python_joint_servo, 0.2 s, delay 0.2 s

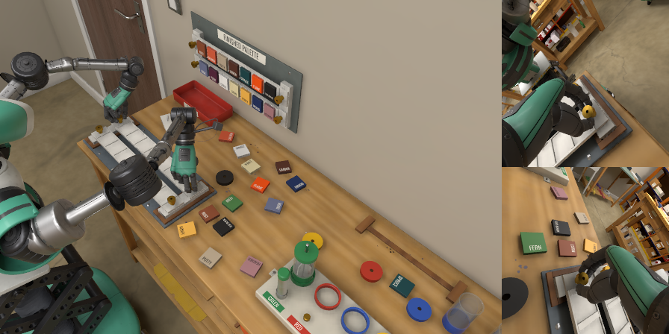R joints 129 25 -124 76 113 -112 171, 535 -224 60, 0 1 -100, -67 -74 0, 18, tips 15 29 124, 24 64 125, 6 62 124, -10 43 56, -22 41 51. L joints 123 27 -120 64 127 -115 -160, 532 225 60, 0 0 -100, 98 -20 0, 18, tips 14 -29 125, 24 -62 125, 6 -60 124, -10 -43 56, -22 -41 51. Torso joints 163. Base. Camera 109 -972 1042, 46 51 -73, 74 -67 -1
right.servo_j([2.244, 0.440, -2.163, 1.322, 1.980, -1.957, 2.991])
right.gripper.move(0.018)
right.move_thumb(0.015, 0.029, 0.124)
right.move_index(0.024, 0.064, 0.125)
right.move_middle(0.006, 0.062, 0.124)
right.move_ring(-0.010, 0.043, 0.056)
right.move_little(-0.022, 0.041, 0.051)
left.servo_j([2.144, 0.470, -2.090, 1.116, 2.221, -2.013, -2.789])
left.gripper.move(0.018)
left.move_thumb(0.014, -0.029, 0.125)
left.move_index(0.024, -0.062, 0.125)
left.move_middle(0.006, -0.060, 0.124)
left.move_ring(-0.010, -0.043, 0.056)
left.move_little(-0.022, -0.041, 0.051)
torso.move(0.163)
base.move(0.000, 0.000, 0.000)

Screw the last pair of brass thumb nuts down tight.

right.servo_j([2.280, 0.471, -2.161, 1.446, 1.861, -1.915, 2.822])
right.gripper.move(0.024)
right.move_thumb(0.015, 0.026, 0.125)
right.move_index(0.024, 0.068, 0.126)
right.move_middle(0.006, 0.066, 0.124)
right.move_ring(-0.010, 0.042, 0.056)
left.servo_j([2.131, 0.511, -2.073, 1.089, 2.316, -1.971, -2.571])
left.gripper.move(0.025)
left.move_thumb(0.013, -0.024, 0.125)
left.move_index(0.023, -0.067, 0.125)
left.move_middle(0.006, -0.064, 0.124)
left.move_ring(-0.010, -0.043, 0.055)
left.move_little(-0.021, -0.041, 0.051)
